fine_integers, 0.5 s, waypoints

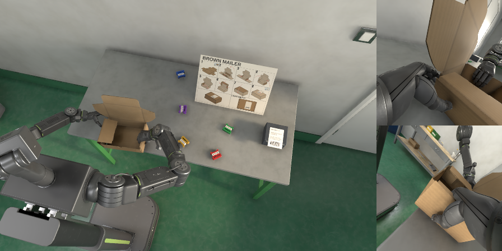R 422 -135 802, -3 16 -99, -15 98 16, 4, tips 14 30 103, 18 46 105, 4 46 104, -10 46 102, -24 47 92. L 485 99 836, -33 -82 -46, -92 40 -5, 55, tips 12 -3 104, 18 -71 105, 3 -70 105, -11 -71 102, -23 -73 92. Base. Camera -38 -548 2237, 39 12 -91, 24 -97 -3
42217,-13496,80206,2403,-31091,-2488,398,1411,2989,10331,1790,4649,10453,356,4644,10386,-1006,4583,10158,-2363,4652,9206,48502,9871,83639,11494,-18082,7546,5483,1190,-328,10425,1783,-7098,10520,295,-7045,10515,-1077,-7079,10208,-2309,-7306,9199,0,0,0

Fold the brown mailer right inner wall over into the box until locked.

42150,-13466,78628,2375,-31079,-2476,0,1589,5194,9330,1694,3536,9984,383,4286,10258,-1005,4374,10046,-2263,4450,9105,48499,9890,83632,11502,-18072,7546,730,1378,-2779,10240,1765,-5770,10441,313,-6426,10402,-1077,-6479,10208,-2309,-6706,9199,9,-2,0
